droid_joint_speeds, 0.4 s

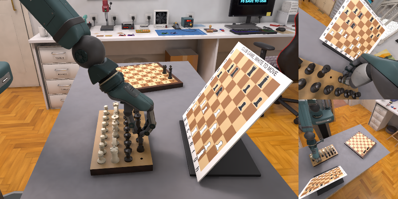R joints 15 34 104 5 0, 642 -139 912, 0 0 -100, 97 -26 0, 6, tips 15 37 125, 24 57 126, 7 58 125. Torso joints 615. Camera 675 -660 1274, -1 89 -46, 100 1 0

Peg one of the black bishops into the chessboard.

[-0.11, -0.25, -0.01, 0.25, 0.00, 1.00, 0.000, 0.000, 0.000, 0.000, 0.000, 0.000, 0.000, 0.000, 0.000, 0.000]
